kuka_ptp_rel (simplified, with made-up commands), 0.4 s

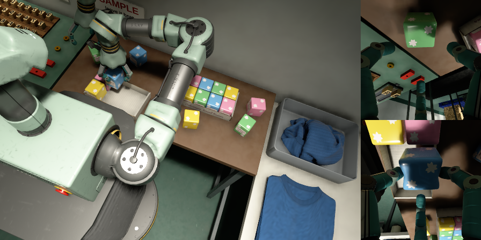R joints 101 6 -100 109 -111 94 -72, 385 48 130, 0 0 -100, 82 -58 0, 59, tips 0 -38 147, 33 20 147, -31 18 146. L joints 105 36 -113 95 -110 104 -80, 494 237 126, -14 13 -98, -23 -97 -10, 92, tips 0 54 147, 47 -27 147, -47 -27 147. Torso joints 394. Base. Camera -80 -315 907, 44 8 -90, 36 -93 9

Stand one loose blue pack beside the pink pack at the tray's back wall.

R: PTP_REL {A1 -3.35, A2 -0.59, A3 -2.74, A4 -1.05, A5 -2.94, A6 -2.53, A7 1.14}
R: GRIP(55.9)
L: PTP_REL {A1 -3.29, A2 0.48, A3 0.06, A4 0.33, A5 -1.56, A6 -3.05, A7 3.06}
L: GRIP(85.5)
L: SET_thumb({thumb_x 0.0, thumb_y -2.2, thumb_z 0.0})
L: SET_index({index_x -3.6, index_y 2.1, index_z 0.0})
L: SET_middle({middle_x 3.1, middle_y 1.9, middle_z 0.0})
